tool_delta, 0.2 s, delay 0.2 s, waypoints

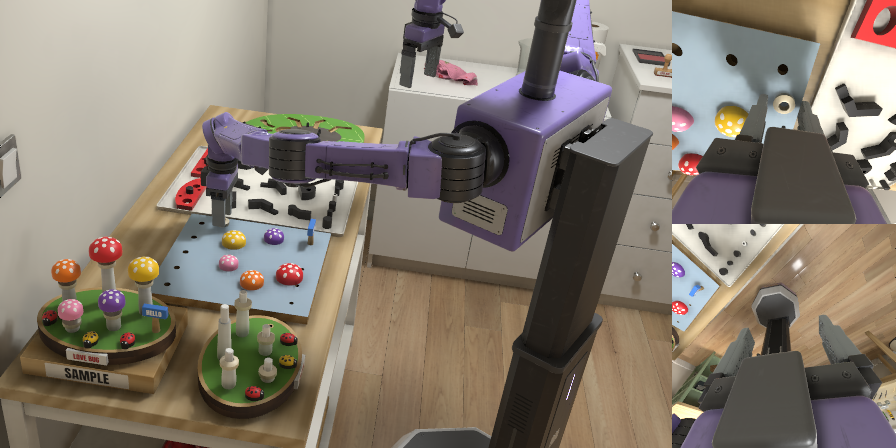R 241 624 1705, 0 100 0, 62 0 79, 94. L -189 939 1545, 0 100 0, 15 0 99, 45. Camera 983, 4 52 85, 100 -8 0

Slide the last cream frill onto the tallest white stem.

R499501500500500500500 L500500510501500501500
